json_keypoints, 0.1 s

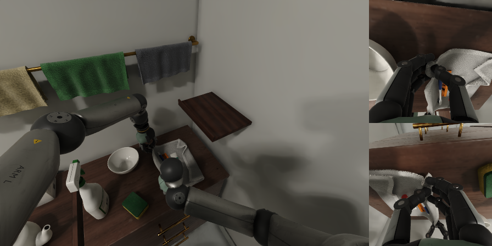R 456 7 54, 26 6 -96, -35 93 -3, 2, tips 0 -10 145, 23 0 145, 0 9 148, -23 -2 145. L 676 102 58, 3 -5 -100, 35 -93 6, 1, tips 0 8 146, 23 -1 145, 0 -10 148, -23 -1 145. Base. Head -8 42. Camera 139 -11 707, 73 -10 -67, -14 -99 0
{"right": {"points": [424.6, -0.3, 169.2, 459.5, -3.0, 54.0, 451.8, 17.5, 53.2], "thumb": [0.0, -10.1, 145.0], "index": [23.0, 0.0, 144.5], "middle": [0.0, 9.4, 147.5], "ring": [-23.0, -1.9, 145.1]}, "left": {"points": [672.3, 108.1, 177.6, 680.0, 91.7, 58.5, 672.6, 111.4, 57.2], "thumb": [0.0, 8.3, 145.8], "index": [23.0, -1.3, 145.1], "middle": [0.0, -10.5, 148.2], "ring": [-23.0, -0.6, 144.9]}, "base": [0.0, 0.0, 0.000], "head": [-0.140, 0.732]}

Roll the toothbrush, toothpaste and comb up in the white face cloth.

{"right": {"points": [423.7, -1.4, 172.1, 459.2, -3.3, 57.1, 452.1, 15.4, 56.3], "thumb": [0.0, 1.0, 140.1], "index": [23.0, -0.4, 144.4], "middle": [0.0, -0.1, 144.1], "ring": [-23.0, -4.1, 144.1]}, "left": {"points": [673.2, 108.2, 180.5, 680.6, 91.8, 61.4, 673.5, 110.5, 60.1], "thumb": [0.0, -1.9, 141.1], "index": [23.0, -0.7, 144.8], "middle": [0.0, -1.2, 145.1], "ring": [-23.0, -0.3, 144.8]}}
